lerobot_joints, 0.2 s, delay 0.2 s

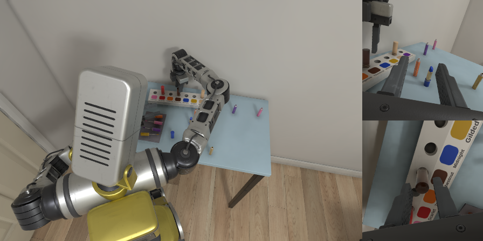R joints 96 51 -108 66 -81 80 99, 534 -390 89, 0 0 -100, -100 -9 0, 30. L joints 46 7 -68 86 -61 26 -72, 393 -222 149, -2 -100 0, -100 2 1, 40. Torso joints 354. Base. Camera -216 -89 999, 50 -22 -84, -35 -94 3
{"right_j1.pos": 96.4, "right_j2.pos": 50.5, "right_j3.pos": -107.8, "right_j4.pos": 66.1, "right_j5.pos": -81.1, "right_j6.pos": 79.9, "right_j7.pos": 99.1, "right_grip.pos": 28, "left_j1.pos": 45.6, "left_j2.pos": 7.4, "left_j3.pos": -67.8, "left_j4.pos": 85.8, "left_j5.pos": -61.3, "left_j6.pos": 26.0, "left_j7.pos": -72.1, "left_grip.pos": 36, "t1.pos": 354.2, "forward.pos": 0.0, "left.pos": 0.0, "turn_left.pos": 0.0}

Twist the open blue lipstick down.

{"right_j1.pos": 99.7, "right_j2.pos": 57.3, "right_j3.pos": -105.4, "right_j4.pos": 77.0, "right_j5.pos": -83.3, "right_j6.pos": 84.0, "right_j7.pos": 65.4, "right_grip.pos": 28, "left_j1.pos": 45.6, "left_j2.pos": 7.4, "left_j3.pos": -67.8, "left_j4.pos": 85.8, "left_j5.pos": -61.3, "left_j6.pos": 26.0, "left_j7.pos": -72.0, "left_grip.pos": 36, "t1.pos": 354.1, "forward.pos": 0.0, "left.pos": 0.0, "turn_left.pos": 0.0}
